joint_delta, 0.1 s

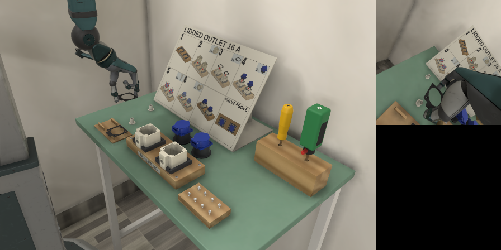R joints 87 57 125 -37 -13, 89 -431 104, -14 2 -99, 22 -97 -5, 37, tips 15 10 125, 15 81 126, 6 43 72. Torso joints 838. Base. Camera -861 -168 608, 75 -38 -54, -45 -89 1

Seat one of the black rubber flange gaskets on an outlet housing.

R502500500500499499t500500500i500499500m500500501 B465500499
